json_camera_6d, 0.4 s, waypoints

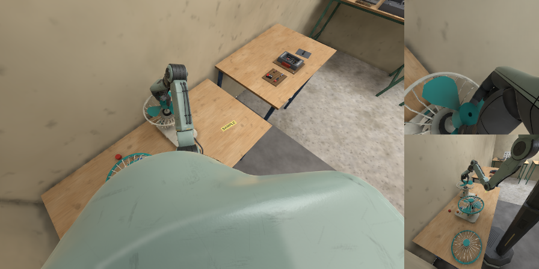R -212 -182 841, 3 45 89, -85 -45 26, 25, tips 20 26 148, 20 85 150, 8 54 76, -13 51 67. Base. Camera 915, 0 -46 -89
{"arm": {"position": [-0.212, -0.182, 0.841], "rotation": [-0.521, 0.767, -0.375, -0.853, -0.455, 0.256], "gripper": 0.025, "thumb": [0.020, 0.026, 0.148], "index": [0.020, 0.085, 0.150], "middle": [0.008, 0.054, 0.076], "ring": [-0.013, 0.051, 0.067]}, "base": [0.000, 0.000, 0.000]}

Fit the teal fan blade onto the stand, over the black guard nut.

{"arm": {"position": [-0.212, -0.178, 0.850], "rotation": [-0.521, 0.767, -0.375, -0.853, -0.454, 0.256], "gripper": 0.009, "thumb": [0.022, 0.052, 0.141], "index": [0.024, 0.060, 0.143], "middle": [0.008, 0.053, 0.076], "ring": [-0.013, 0.051, 0.068]}, "base": [0.000, 0.000, 0.000]}
